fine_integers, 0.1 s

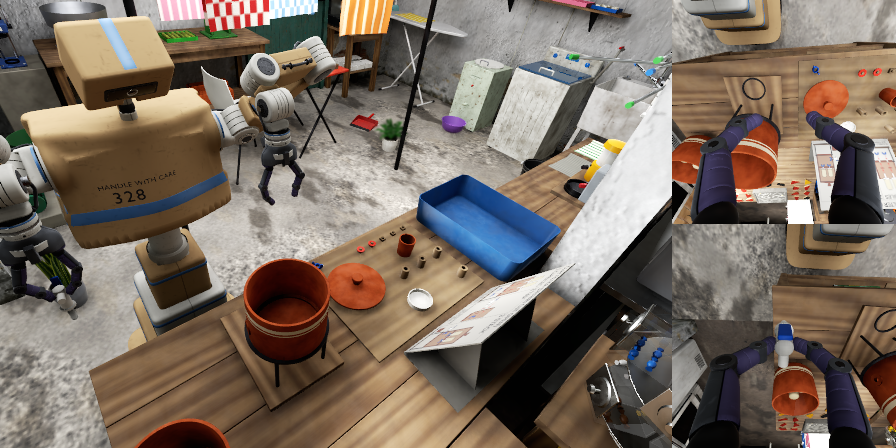R 312 -254 298, 12 0 -99, -1 100 0, 14, tips 0 -15 145, 0 15 146. L 313 257 341, 12 0 -99, 0 100 0, 51, tips 0 35 146, 0 -33 147. Base. Camera 970 -132 907, -57 50 -65, 60 79 9
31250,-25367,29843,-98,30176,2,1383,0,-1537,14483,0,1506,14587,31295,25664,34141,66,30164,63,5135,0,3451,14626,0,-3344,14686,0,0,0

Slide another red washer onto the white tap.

31299,-25385,28516,-101,30177,9,0,0,1013,13065,0,-2332,12161,31248,25645,32819,68,30160,65,5147,0,3451,14630,0,-3377,14691,1,-5,0
